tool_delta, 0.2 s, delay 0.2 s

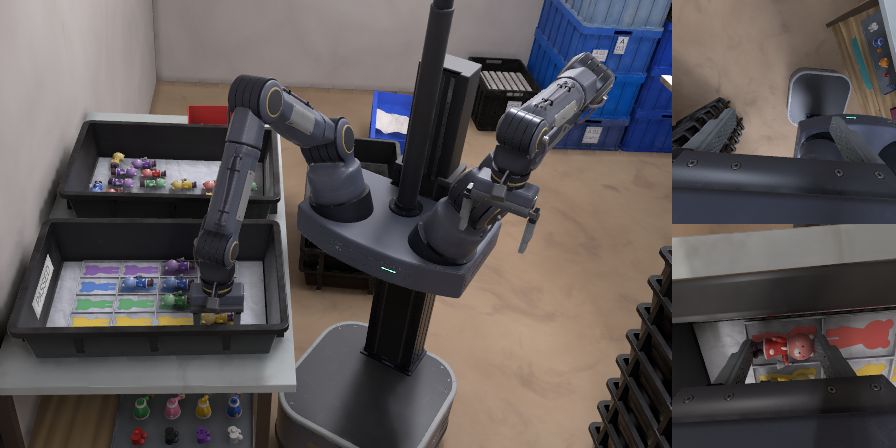R -150 1153 1147, 1 100 -9, -99 0 -12, 70. L 378 809 1117, 0 100 0, -87 0 50, 110. Base. Camera 1184, 6 59 81, 100 -9 0

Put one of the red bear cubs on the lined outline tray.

R499500505500500500511 L499500500500500500500 B500500500
